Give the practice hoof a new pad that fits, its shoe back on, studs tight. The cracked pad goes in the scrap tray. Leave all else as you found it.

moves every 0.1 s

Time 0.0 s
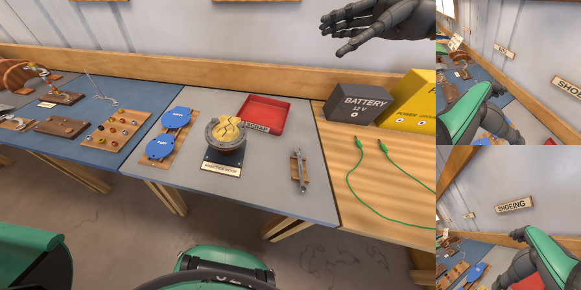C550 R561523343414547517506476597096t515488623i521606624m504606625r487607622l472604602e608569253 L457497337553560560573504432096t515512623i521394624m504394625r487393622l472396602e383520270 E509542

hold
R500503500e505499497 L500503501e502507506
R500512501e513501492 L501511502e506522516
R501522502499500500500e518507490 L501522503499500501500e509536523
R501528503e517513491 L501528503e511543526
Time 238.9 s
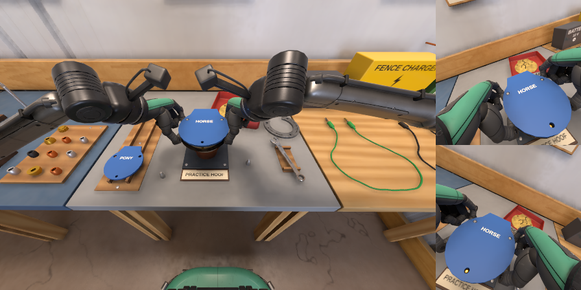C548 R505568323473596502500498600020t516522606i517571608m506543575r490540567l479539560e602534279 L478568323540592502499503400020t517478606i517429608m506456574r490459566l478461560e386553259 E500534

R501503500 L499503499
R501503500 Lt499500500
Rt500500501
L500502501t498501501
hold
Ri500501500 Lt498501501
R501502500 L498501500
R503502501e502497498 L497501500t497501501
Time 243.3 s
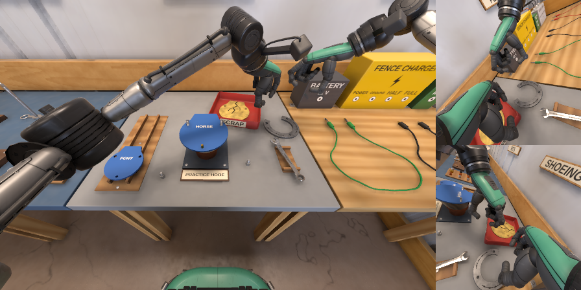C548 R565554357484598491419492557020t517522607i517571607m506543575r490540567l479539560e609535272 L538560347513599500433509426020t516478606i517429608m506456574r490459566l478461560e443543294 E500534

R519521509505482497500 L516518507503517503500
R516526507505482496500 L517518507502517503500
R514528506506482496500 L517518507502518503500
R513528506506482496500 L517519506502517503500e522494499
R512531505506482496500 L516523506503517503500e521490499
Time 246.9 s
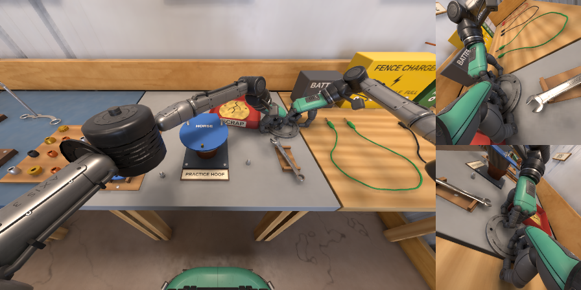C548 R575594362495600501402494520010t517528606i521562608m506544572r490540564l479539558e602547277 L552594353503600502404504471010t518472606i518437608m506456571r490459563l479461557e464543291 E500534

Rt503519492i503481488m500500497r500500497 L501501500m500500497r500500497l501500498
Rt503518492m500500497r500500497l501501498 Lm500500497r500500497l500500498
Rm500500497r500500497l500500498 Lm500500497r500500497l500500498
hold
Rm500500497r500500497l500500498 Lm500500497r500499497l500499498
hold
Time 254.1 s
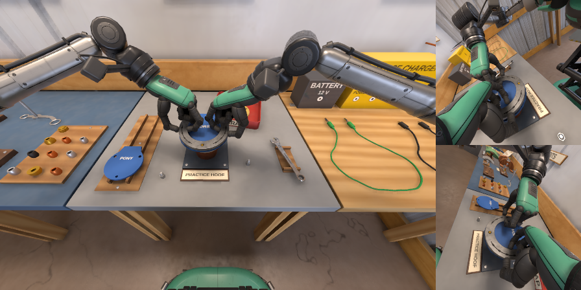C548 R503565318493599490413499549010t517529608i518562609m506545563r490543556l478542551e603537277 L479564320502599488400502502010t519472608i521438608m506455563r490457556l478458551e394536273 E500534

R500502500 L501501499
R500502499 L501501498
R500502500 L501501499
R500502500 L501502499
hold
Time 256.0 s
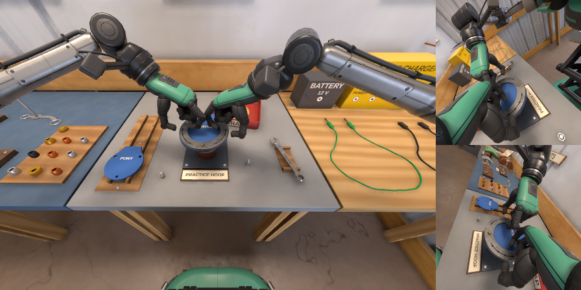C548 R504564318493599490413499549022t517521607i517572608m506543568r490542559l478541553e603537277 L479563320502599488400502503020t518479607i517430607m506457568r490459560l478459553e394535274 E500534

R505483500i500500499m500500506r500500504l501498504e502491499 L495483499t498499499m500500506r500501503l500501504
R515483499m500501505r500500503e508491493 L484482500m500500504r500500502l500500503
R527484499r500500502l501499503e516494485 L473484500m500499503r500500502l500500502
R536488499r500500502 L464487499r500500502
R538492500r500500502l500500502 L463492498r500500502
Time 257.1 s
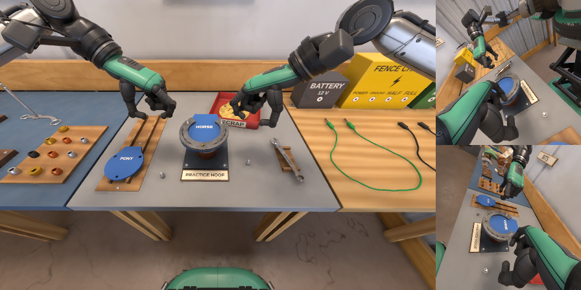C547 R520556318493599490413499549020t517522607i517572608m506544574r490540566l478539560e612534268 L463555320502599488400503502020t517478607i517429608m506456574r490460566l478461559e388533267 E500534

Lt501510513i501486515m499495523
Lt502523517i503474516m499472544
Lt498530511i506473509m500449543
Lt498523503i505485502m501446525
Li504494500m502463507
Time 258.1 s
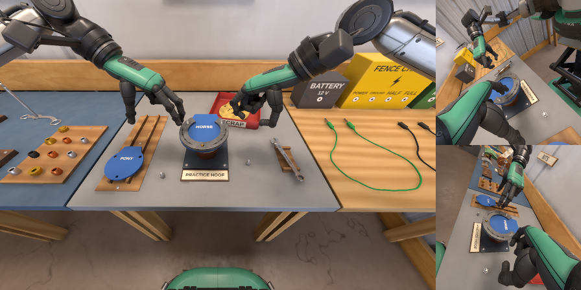C547 R520556318493599490413499549021t517522607i516573609m506543575r490540566l478539560e612534268 L463555320502599488400502502096t515512623i524394624m506394625r490460566l478461560e388533267 E500534

Rt501478517i503526516m498528544
Rt500470512i505527509m497552543
Rt499477504i505515503m501554526
Rt498488499i505506500m503537507
Rt498496499i503503500m502516500
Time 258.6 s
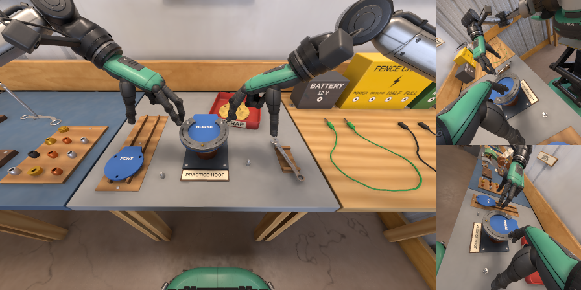C547 R520556318493599490413499549095t517490624i521603625m505596626r490540566l478539560e612534268 L463555320502599488400502502096t515512623i524394624m506394625r490460566l478461560e388533267 E500534

Rm501506499
Rt499503501i500497501m500498500 L500499499500499500500t500496501i500503501m500503500
R501499499501501500500t500509501i500491501m500491500 L500499497500496500500t500490501i500508501m500509500
R502498498501502499500t500514501i500485501m500488500 L499499494501493501500t500486501i500512501m500513500
R503496497502503498500t500512500m500489500 L499498491502490501500t500488501i500512500m500513500
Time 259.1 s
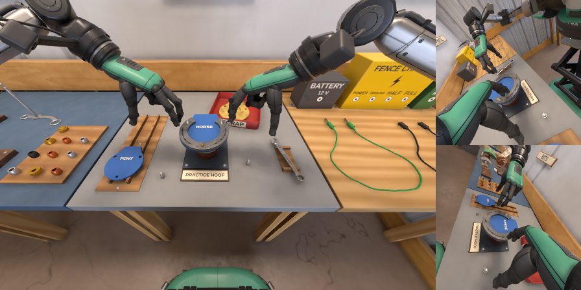C548 R520555318493599491414499550084t515497625i523595626m506597625r490540566l478539560e612534268 L463555319502599489400502497087t515504624i523403626m506402625r490460566l478461560e387533265 E500534

R504496497503504498500t500510500i500490500m500488500 L499497489502488501500i500511500m500513501
R505496496504505498500t500512500i500489500m500488500 L499498488502486501500i500511500m500512500
R505497496504506498500t500514500i500489500m500488500 L499498487503485501500t500498498i500512500m500512500
R505501496504506497500t500512500i500489500m500488500 L498498487503486501500t500493499i500511500m500512500
R505506496503505497500t500510500i500488500m500488500 L498498488502486501500t500490500i500512500m500512500
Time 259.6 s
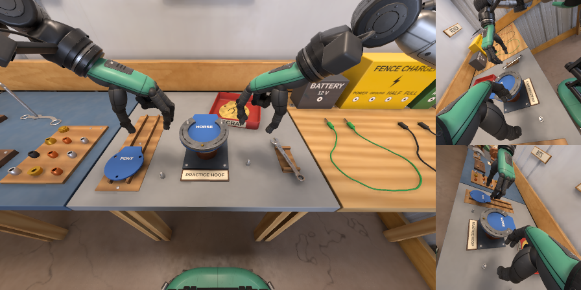C547 R522554317496600497418499557051t515514625i523580626m506581626r490540566l478539560e615532265 L462554314502600493403501476060t515495625i523419625m506420625r490460566l478461560e380532256 E500534

R503513496502504498500t500509500i500495500m500489500 L499498488502486501500t500489500i500511500m500505500
R502519498502502499500t500502500i500494500m500494500 L499498488502486501500t500489500i500505500m500505500
R501522499501501499500t500503500 L499498488502486502500t500489500i500503500m500504500
R500522499t500503499i500496499m500498499 L499499488502486502500t500499500i500503500m500502500
R500521500t500510498i500494499m500495499r500500498l501500498 L499505488503486501500t501489498i499508499m500508498r500500498l501500498
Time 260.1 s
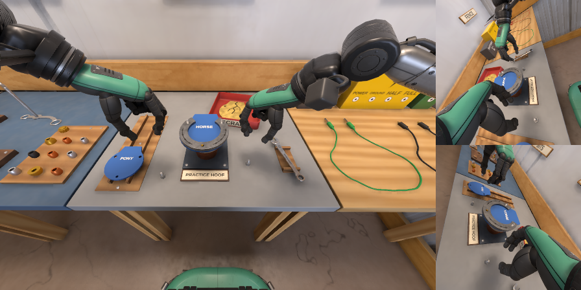C547 R524563316499600500421499561030t515524624i523568625m506569625r490540566l478539560e616535262 L462553307501600498413500450032t515479625i524431626m506431625r490460566l478461560e377531247 E500534

R500521500t500501500i500499500m500499500r499500500l501500500 L499514489502487501500t500496500i500501500m500501500r500499500l501500500
R500521500i500502500m500501500r500500501e502503497 L499526492501491501500t500490498i500502499m500504499r500500499l500500499
R500521500r500500501l500500501 L499536496501495501500t499501501i501496501m500497501r500500501l500500501
R500519500 L500541498i500497500
R500517500 L500540500
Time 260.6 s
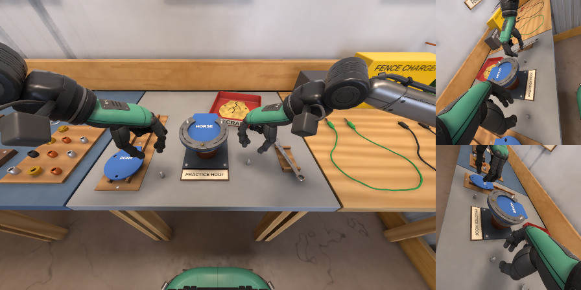C548 R524574316499600500421499561028t515525624i523568625m506568625r490540566l479539560e617537261 L461567304500600501421500438026t515474624i524433626m506433625r490460566l479461559e374533240 E500534

R500513500 L500535500t500501500i500499500
R500511499 L500527499
L500515499
R500502500
hold
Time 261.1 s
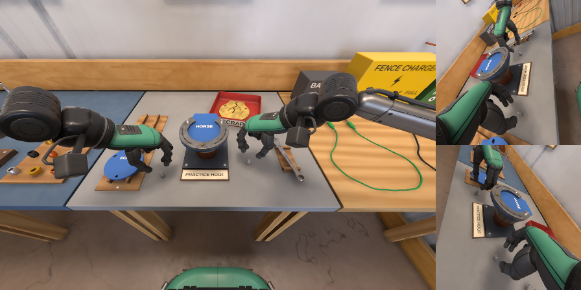C548 R524579316499600500421499561028t515525624i523569625m506568625r490540566l479539560e618539260 L461578304500600501421500439028t515474624i524432626m506432625r490460566l479461560e374535238 E500534

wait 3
L499499501
hold
hold
L500500500
hold
hold
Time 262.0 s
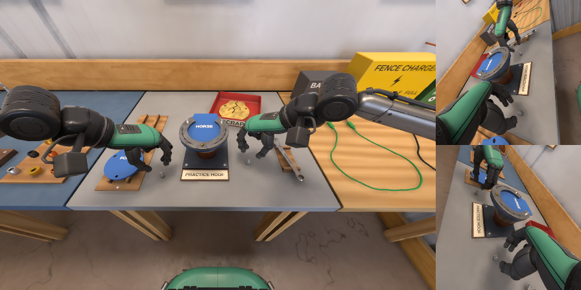C548 R524579316499600500421499561028t515525624i523569625m506568625r490540566l479539560e618539260 L461578304500600501421500439028t515474624i524432626m506432625r490460566l479461560e374535238 E500534

R499511499 L501511500e499499499
R498521499 L501521499500500499500e500499499
R498524499 L501523499e500503498
R499520499 L500519500e500505499
R500514500 L500516500e500503500
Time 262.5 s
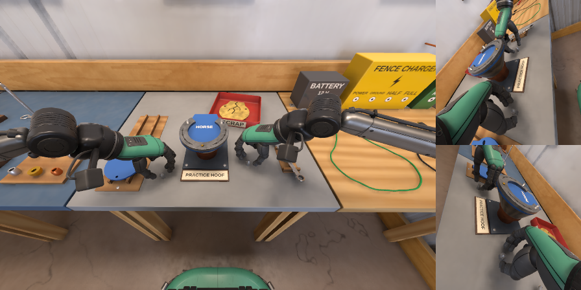C547 R523588316499600500421499561028t515525624i523569625m506568625r490540566l479539560e617542260 L461588304501600501421501439028t515474624i524432626m506432625r490460566l479461560e374536238 E500534

R500513499 L500514499
R500508500 L500508500
R500503500
Rt500501500 L500501500
hold
Rt500503500i500499500m500498500 Lt500497500i500503500m500503500
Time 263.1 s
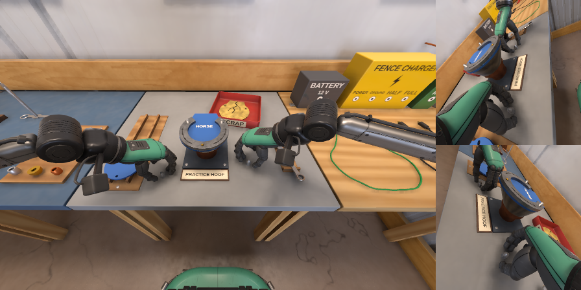C548 R523590316499600500421499561028t515525624i523569625m506568625r490540566l479539560e617543260 L461590304500600501421501439027t515474624i524432626m506432625r490460566l479461560e374537238 E500534

R500502500t500505500i500496500m500496500 L500500500t500495500i500506500m500505500
R500500500 Lm500505500
Rt500506500i500496500m500496500 L500500501t500495500i500506500m500505500
Rt500506500i500496501m500496501 Lt500495500i500506500m500505500
Rt500505500m500496501 Lt500495500i500506500m500505500
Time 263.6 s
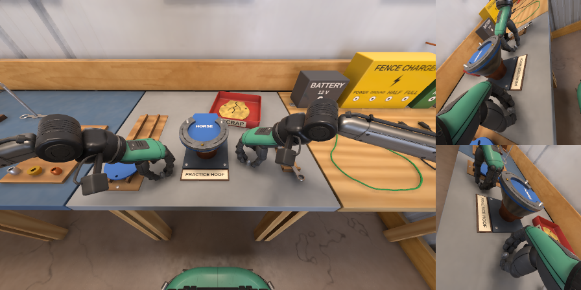C548 R523590315499600500421499561017t515530625i523563626m506562626r490540566l479539560e617542260 L461590304500600501421501439013t515468625i524441626m506440626r490460566l479461560e374537238 E500534

Rt500506500i500495500m500495500 Lt500495500i500506500m500506500
Rt500506499i500493499m500494499 Lt500495500i500506500m500506500
Rt500506499i500493499m500494499 Lt500499500i500501500m500506500
Ri500496500m500495500 Lt501496499i499503499m500501499
Rt500501500i500501500m500496500 Lt501491497i499505498m500502498r500500499l500500499
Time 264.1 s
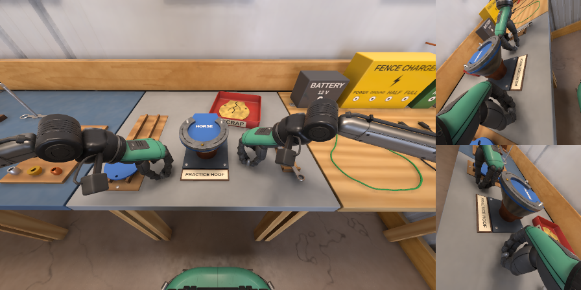C548 R523590315499600500421499561007t515534625i524557626m506554626r490540566l479539560e617542260 L461590304500600501421501439008t515467625i524444626m507445626r490460566l479461560e374537238 E500534

R500498501t500503499i500498499m500500499 L500498500t501489497i499506498r500500497l501500497
R500485501500499500500t501507498i499496499m500499499r500500499l500500499 L500489500t501490497m500503498
R500470501501498500500t501510497i499493498m500498498r500500497l501500497 L500478501500499500500r500500497l501499497
R499460503501493500500m500497498 L500468505500497500500t501492498r500500497l500500497
R498458506500487500500m500496498r500500497l501501497 L500462510500494500500
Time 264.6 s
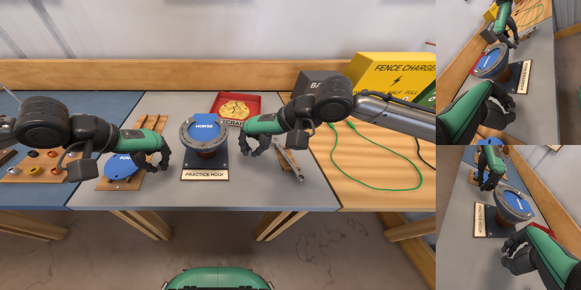C548 R523580316499600501418499558005t515535624i524557626m506554625r490540564l479539557e617540261 L461582305500600501422501437006t515466625i524444626m507445625r490460562l479461556e374535238 E500534

R497459508500482500500r500500497l501500497 L501461517500490500500i498506498m499503499r500500497l500500498
R497463509500481500500t501509497l500500498e490489515 L501463522500488500500
R497465509500480500500r500500497l500500498e489489516 L500464525500487500500
R496466509500481500500i498494498l500500498 L501464524500486500500r500499499l500499499
R494470509500481500500t501510497r500501497l500501498 L503467523500486500500e510490524
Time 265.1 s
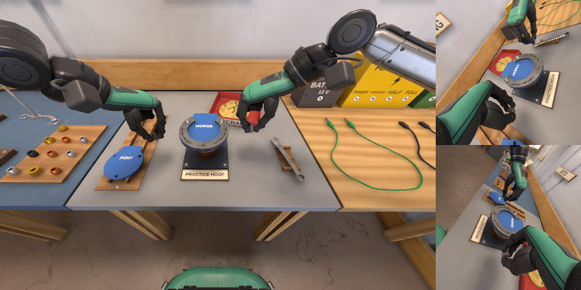C548 R521559321499600501403499525005t515536624i524556626m506554625r490540559l479539554e612535269 L462561316500600501439501421006t515466625i524444626m506446625r490460559l479460553e377532248 E500534

R492476510500481500500l500501498 L506471522500486500500e512489525
R488485510500481500500r500501498 L510478520500485500500m500502499r500499499l500499499e514490526
R484492510500481500500 L515486518500485500500e515491526
R481496510501481500500r500501499l500501499 L519493515500485500500t501490497i499507497r499499499
R480498510501481500500 L521497513501485500500r499499499
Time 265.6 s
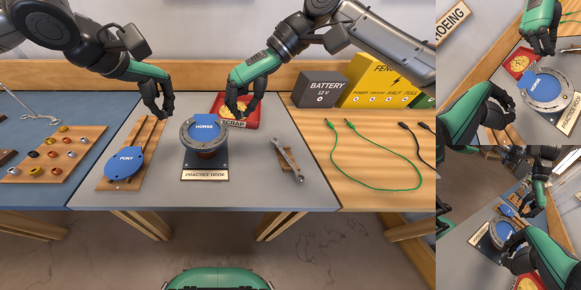C548 R513553326499600501400499490005t515536624i524557626m506554625r490541557l478541552e600533280 L469553326500600500462500408006t514466625i524444626m506445625r490458557l478459552e384527262 E500534

R480499510500481500500 L522499511501485500500
R480499510500482500500r499501499 L522500510500486500500m500503499r500499499
R479504507501486500500 L521504508500490500500
R480509505501490500500 L519510505500494500500
R487508502 L512508501t502490497i498507498l500499499
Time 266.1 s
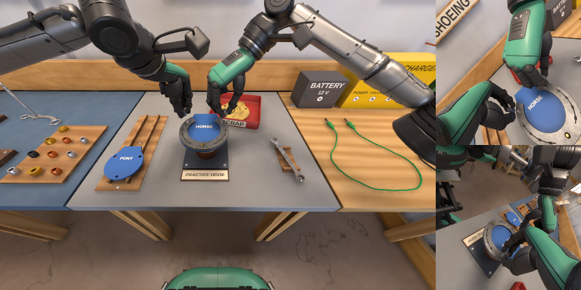C548 R503555330499600501406499465005t515536624i524557626m506554625r490542556l478541551e585534289 L479556330500600500479500402006t514465625i524445626m506445625r490457557l478459552e394525273 E500534

R494503500 L505503500m500504498
R499500499 Lr500499499
Li498508497
R501500500500500500500
R500500499 L500502499
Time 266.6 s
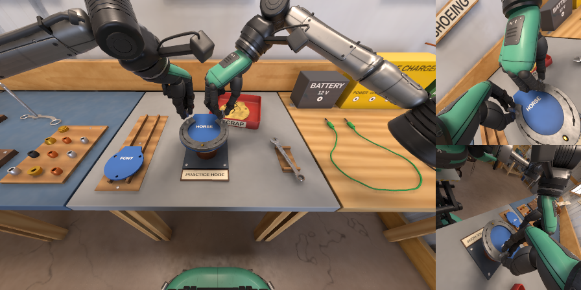C548 R503556330499600501406499465005t515536624i524557626m506554625r490542556l478541551e584534289 L479556330500600501479501402005t514466625i524445626m506446625r490457556l478458551e395526274 E500534

R500500498 L500504499
R500500497 L500505499t502489497
R500501498 L500503500500501500500t502488497
R500502499500504500500 L500502500500504500500
R500502500499508500500 L500502500500508500500
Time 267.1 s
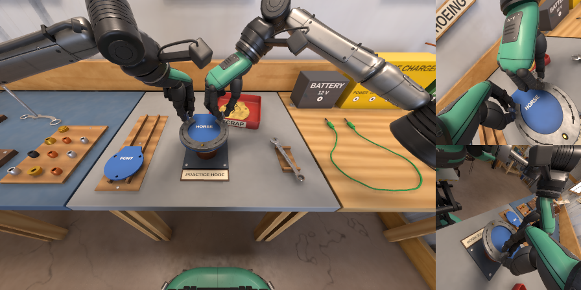C548 R502557329499600501405499468005t515536624i524557626m506554625r490542556l478541551e585535289 L479558330500600501476501403005t514465625i524445626m506446625r490457556l478458551e395527274 E500534

R500502500499510500500 L500502500500510500500
R500502500500512500500e511497495 L500502500500512500500
R500502499500513500500 L500501500500513500500
R501501499500514500500 L500502499500514500500e494501494
R500502500500514500500 L500503499500514500500
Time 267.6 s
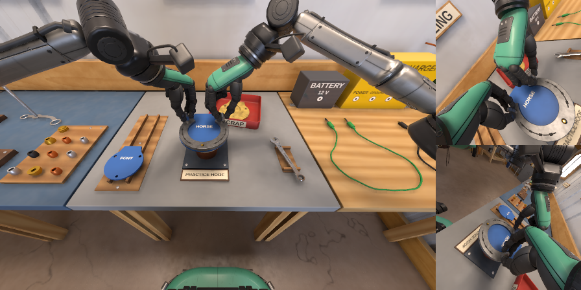C548 R502558329499600500401499488005t515536624i524557626m506554625r490542556l478541551e590534286 L480558330500600501457501410005t515465625i524444626m506446625r490457556l478458551e392528272 E500534

R500502500500515500500 L500504500500515500500
R500502500500516500500 L500504500500516500500
R500501500500515500500 L500504500500515500500
R500500500500510501500t502509498i498493498 L500503500500510500500
hold
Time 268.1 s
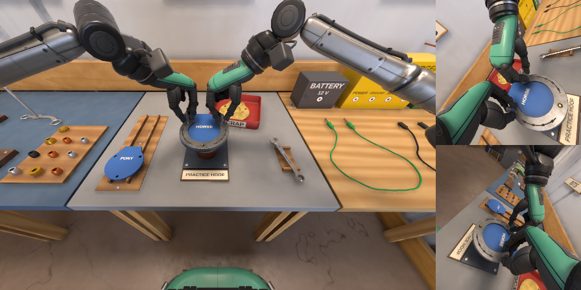C547 R502558329499600500401499513005t515536624i524557626m506554625r490542556l478541551e594534284 L480559330500600501436501423004t515464625i524445626m506446625r490457556l478458551e391530270 E500534

hold
hold
hold
hold
R500501501
R500501501500500499500
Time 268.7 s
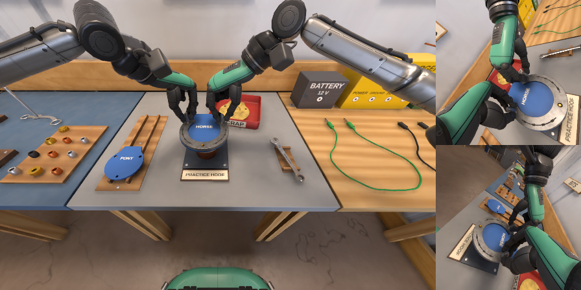C547 R502558329498600501401498513005t515535625i524557626m506554625r490542556l478541551e595534284 L480559330500600501436501424004t515464625i524445626m506446625r490457556l478458551e391530270 E500534

hold
hold
L500501499
Rt500509497i499492497m500497499 L500499499t500490496i498508497m500503499
R501501500500501500500 L500497499500496500500
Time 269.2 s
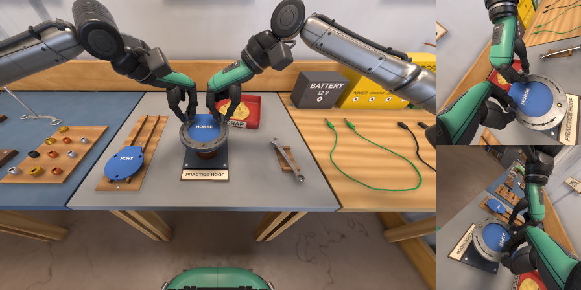C547 R502558329499600501401499513005t515535624i524556626m506554625r490542556l478541551e594534284 L480559330500600501436501423004t515464624i524445626m506445625r490457556l478458551e391530270 E500534

R501501500500502500500 L501496498500492500500
R500501500500503500500 L501496498500490500500
R500502500500504500500 L501499499500492500500
R500502500500505500500 L500501500500498500500
R500502500500506500500t501511497i498495498m500496498 L500502500500505500500
